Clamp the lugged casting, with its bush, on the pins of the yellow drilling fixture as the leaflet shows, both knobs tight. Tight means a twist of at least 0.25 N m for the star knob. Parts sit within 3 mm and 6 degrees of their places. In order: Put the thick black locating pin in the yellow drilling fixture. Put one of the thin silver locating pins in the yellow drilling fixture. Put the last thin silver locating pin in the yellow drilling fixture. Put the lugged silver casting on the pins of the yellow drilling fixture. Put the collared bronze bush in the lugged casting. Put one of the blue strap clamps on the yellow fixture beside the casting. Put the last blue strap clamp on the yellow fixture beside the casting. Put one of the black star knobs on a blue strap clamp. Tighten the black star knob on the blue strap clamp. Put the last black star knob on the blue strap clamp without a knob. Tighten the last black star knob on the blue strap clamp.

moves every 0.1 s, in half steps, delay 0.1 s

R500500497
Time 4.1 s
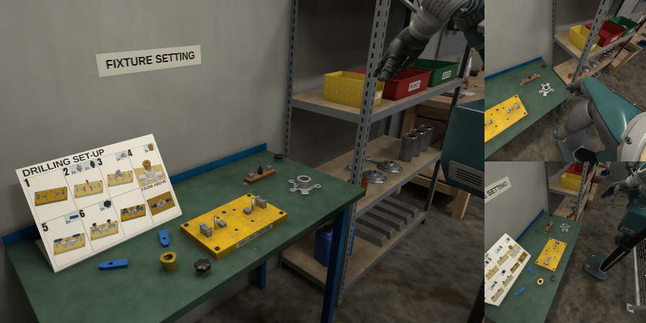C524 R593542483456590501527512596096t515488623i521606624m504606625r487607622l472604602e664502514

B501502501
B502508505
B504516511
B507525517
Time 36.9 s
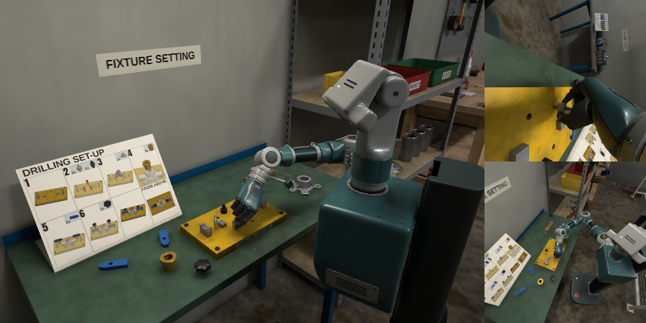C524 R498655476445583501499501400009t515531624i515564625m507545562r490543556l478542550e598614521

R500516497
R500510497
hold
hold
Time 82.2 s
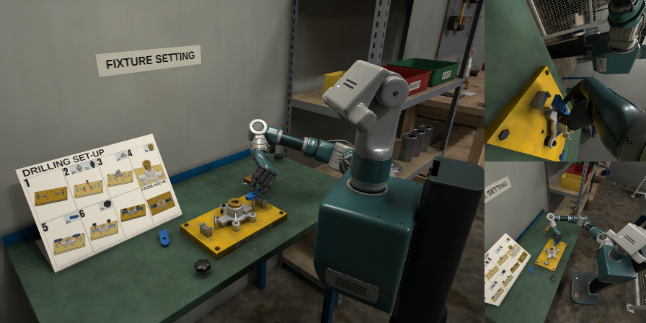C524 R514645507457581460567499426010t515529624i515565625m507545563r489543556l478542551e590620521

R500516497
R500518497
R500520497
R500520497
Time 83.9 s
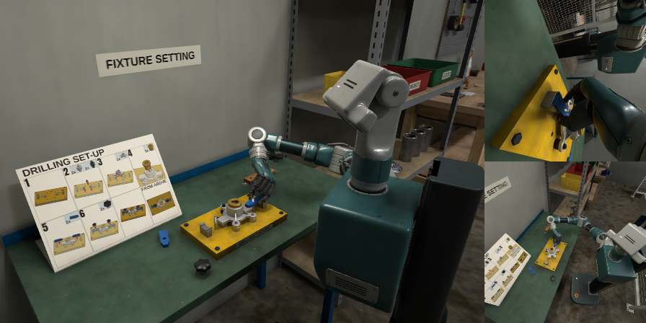C524 R514652507457581460567499426016t514525624i515569625m507545563r490543556l478541551e590623521

Rm500499507r500499504l501499504
Rm500500505l500500504
Rr501498503l501500504
Rm499501502r501498503l501499504
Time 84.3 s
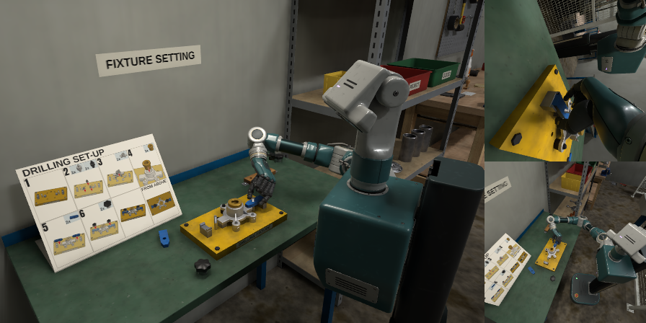C524 R514652507457581460567499426025t515519624i515575625m507543572r490541561l478540555e590623521

Rr500499503
R500496497r500500502
R500490497m500500501
R500478497r500501501
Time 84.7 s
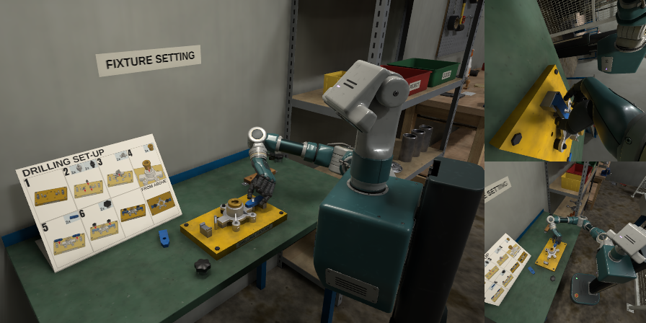C524 R514652507457581460567499426026t515519624i515575625m506544574r490539564l479539559e590623521

R498458494500502500500r500501501
R491440492500508500500
R471434481500524500500
R450440470500540500500e498482504
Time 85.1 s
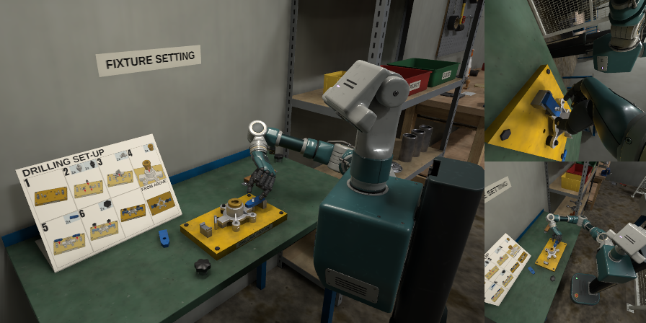C524 R513644506456581461565500424026t515519624i515575625m506544574r490540565l479539559e590621521

R436458460499552498500
R431480457499558498500
R428498456500560500500
R427506455500560500500
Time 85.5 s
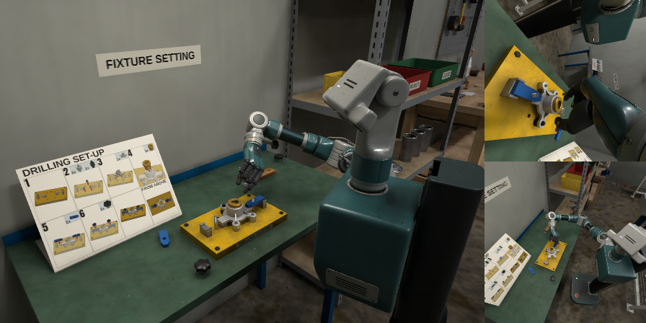C524 R500636500446582479536499407026t515518624i515575625m506544574r490540566l479539559e589618522

R425510456500560500500
R425512456500560500500
R425512456500560500500
R424512454500560500500
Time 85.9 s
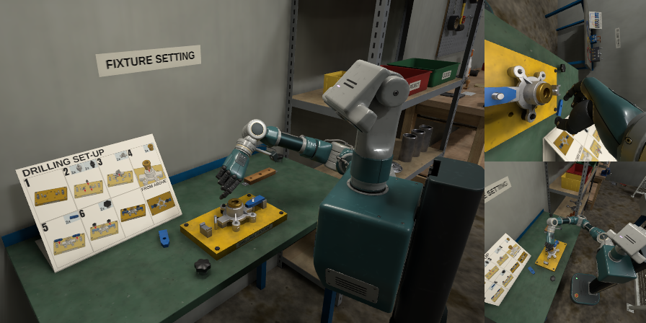C524 R484638493443582504493500400026t515518624i515575625m506544574r490540566l479539559e586620521

R422510455500560500500
R422510455501560502500
R422512455501560502500
R422512455500560500500
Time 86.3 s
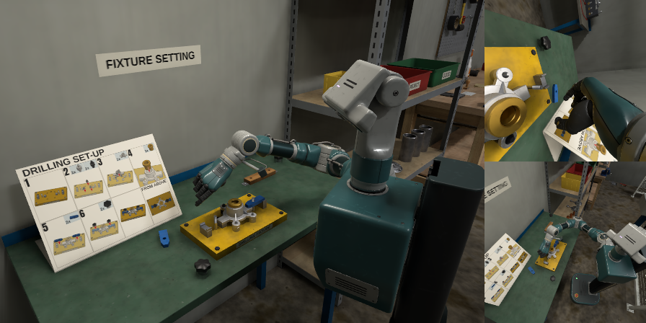C524 R468640485450582527452500412026t515518624i515575625m506544574r490540566l479539559e574621521

R421514457502560499500
R421522457502560499500
R422536458503560500500
R429550461503556500500
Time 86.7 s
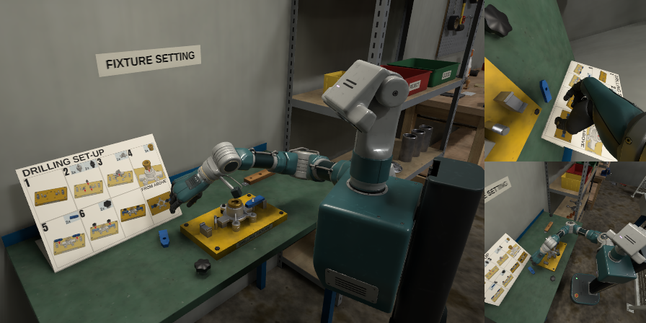C524 R452643477466583545420500440026t515518624i515575625m506544574r490540566l479539559e551624514

R449562471503542500500
R470562483501526502500
R488550494501512502500
R496532495
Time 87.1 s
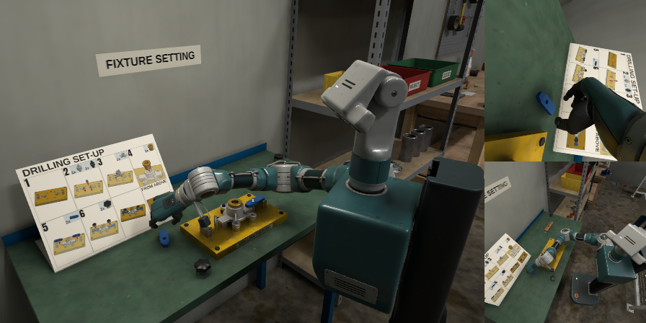C524 R441654472481583553406500467026t515518624i515575625m506544574r490540566l479539559e536631503

R499516496
hold
hold
hold
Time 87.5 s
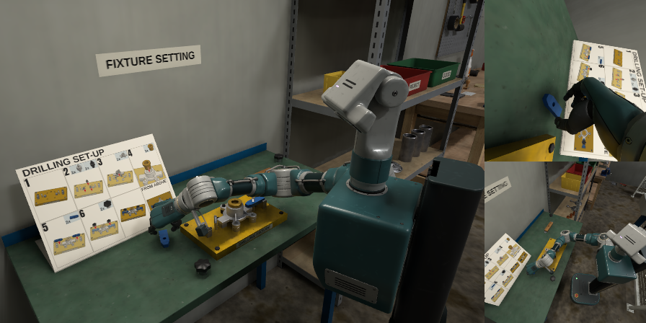C524 R440659472482582554405500468026t515518624i515575625m506544574r490540566l479539559e536633501

R500504497
R500510497502502499500
R502518496e499502498
R501522494t500502500i500497500
R500520497t500503500
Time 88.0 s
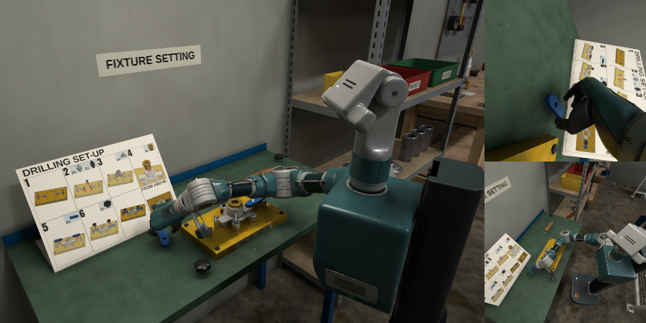C524 R440661471483582554405500469026t515518624i515575625m506544574r490540566l479539559e536634501

R500516497t501508499i501492499m500500498r500500499l500500499
Rt500501500i500499500m501500500r500500501l500501500
Rt500506499i500493499m500500499r500500499l500500499
Rt499498501i499502501m500500501r500500501l500500501
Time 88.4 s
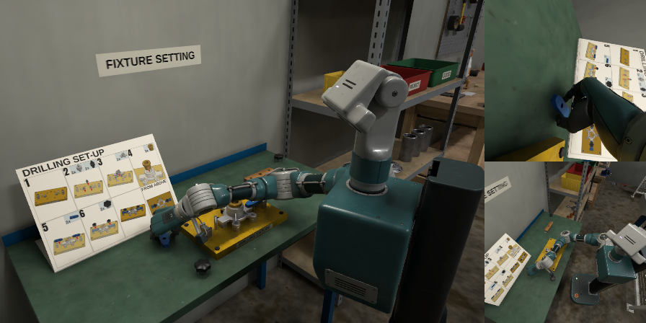C524 R440664471483582554405500469018t516524624i516570625m506543573r490540565l479539559e537635501

Rt500502500i500496500
Rt500502501i500501500
Rt500504500
Rt500504500
Rt500504500
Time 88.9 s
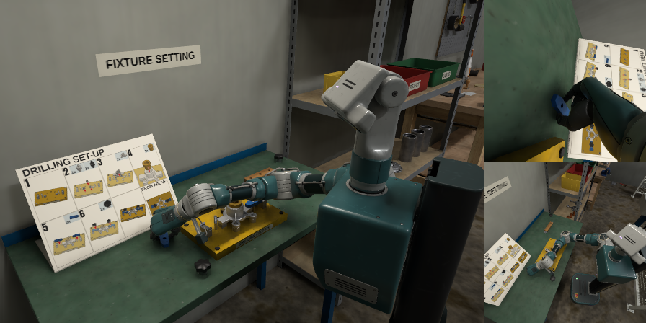C524 R440664471483582554405500469015t515527624i515569625m506543574r490540566l479539560e537635501

Rt500504500i500501500
Rt500504500
Rt500501500i500499500
R500500497t500505498i500494499m500500499r500500499l500500499
Rt501511496i501487497m500500497r500500497l501500497
Rt501515495i502484496
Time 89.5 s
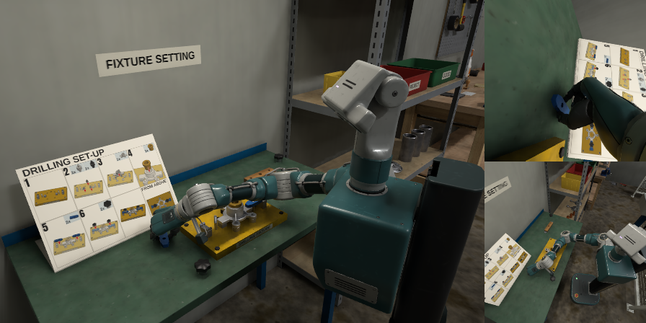C524 R440664471483582554405500469010t515531624i515569625m506543574r490540566l478539559e537635501

Rm500500497r500500497
Rt501515496i502485496m500500497r500500497l501500497
Rm500500497
R500496497m500500497r500500497
R500490497m500500497r499500497l500500498
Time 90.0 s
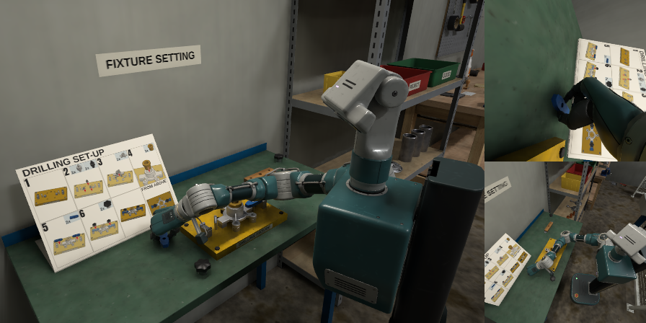C524 R440664471483582554405500469009t515532624i515567625m506544569r491540561l480539555e537635501

R500480497
R500472497m500500497r500501498l500500498
R500470497
R500476497
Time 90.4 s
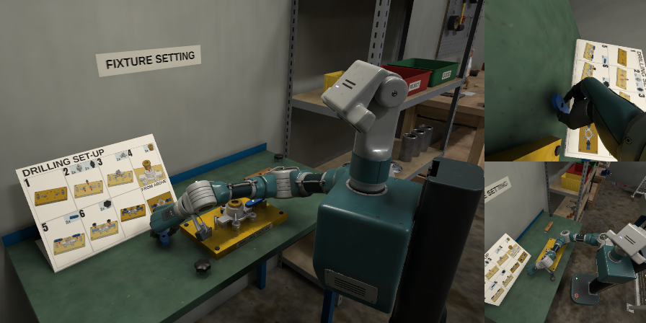C524 R440661471483582554405500469009t516532624i515567625m506544566r490540559l479539553e536634501

R502486496m500501498r499501499l500501499
hold
R500496497
Rr500501499l500501499
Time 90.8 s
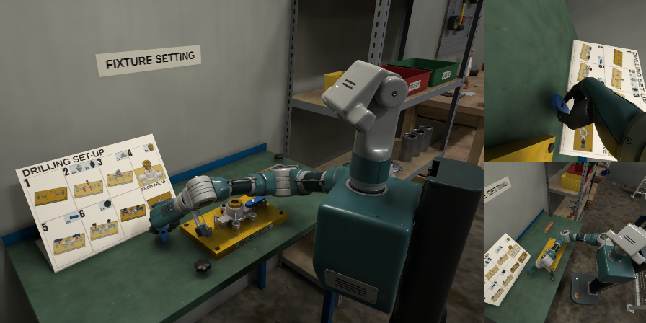C524 R441658471483582554405500469009t515532624i515567625m506545563r490541557l479540552e536632501

hold
R500492497
R503482498500498500500r500501499l500501500
R509466498500490500500
R520448500501476502500
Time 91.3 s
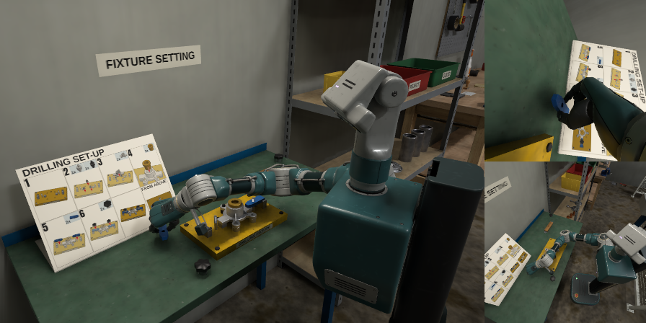C524 R441657471482582554405500469009t516532624i515567625m506545563r490542556l478541551e535632501

R531442505501460502500
R542450506500448500500
R545460507500440500500
R545470507498438501500e573472545
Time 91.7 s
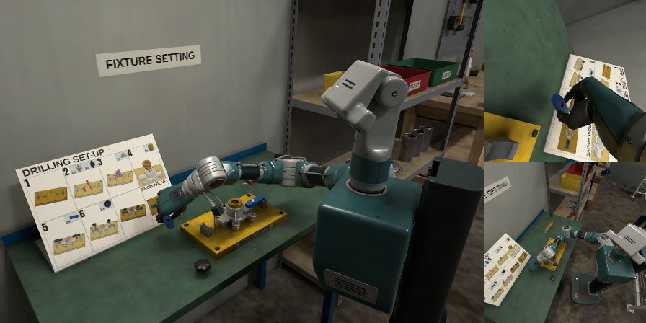C524 R446646472469582548416500445009t516532624i515567625m506545563r490543556l478542551e544627509

R546478508498438501500
R544482510500438500500
R544484510500436500500
R543488508498436501500
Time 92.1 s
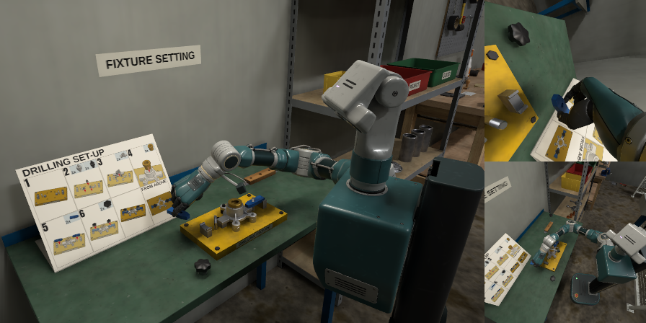C524 R455642473451582530448500414009t516532624i515567625m506545563r490543556l478542551e557621517

R543490508498438501500
R542492509500438500500
R543494511500436500500
R542496509499436498500
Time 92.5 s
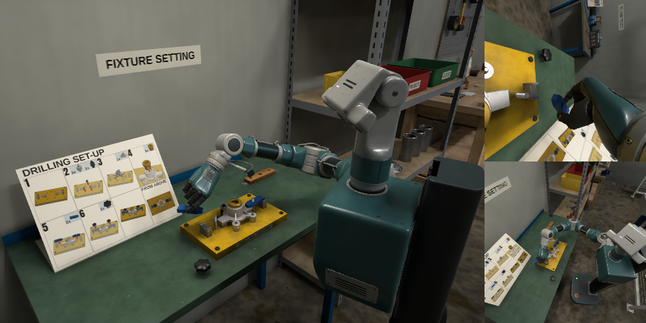C524 R462639474442581509485500401009t516532624i515567625m506545563r490543556l478542551e564621519

R542496509499436498500
R540498508500436500500
R540504508500438500500e475496493
R539512506500438500500e472496493
